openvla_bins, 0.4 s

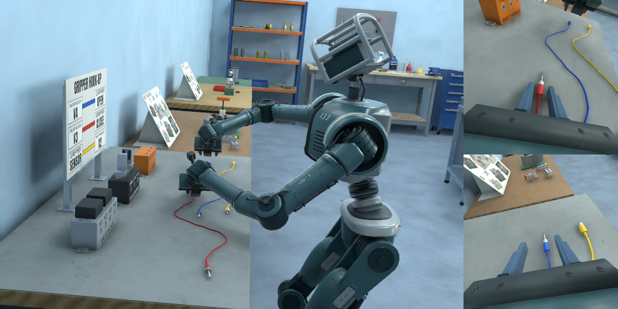R -98 -8 2157, -3 34 94, 100 7 1, 55. L -135 126 1805, -15 35 93, 99 4 15, 27. Base. Camera 608, 7 -96 -25

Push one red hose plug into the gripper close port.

128 128 128 128 128 128 127 128 131 130 127 128 127 0 128 128 128
